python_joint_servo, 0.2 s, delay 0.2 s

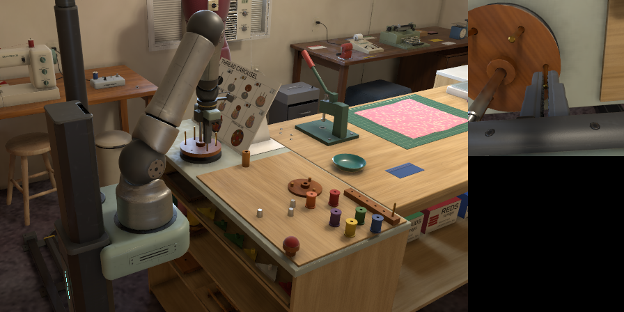R joints -16 35 34 106 -26 47 64, 411 341 88, 0 0 -100, 0 -100 0, 5. Torso joints 565. Base. Camera -342 -1039 786, 48 76 -44, 85 -52 3
arm.servo_j([-0.287, 0.609, 0.596, 1.841, -0.454, 0.827, 1.110])
arm.gripper.move(0.005)
torso.move(0.565)
base.move(0.000, 0.000, 0.000)

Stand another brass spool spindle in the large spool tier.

arm.gripper.move(0.017)
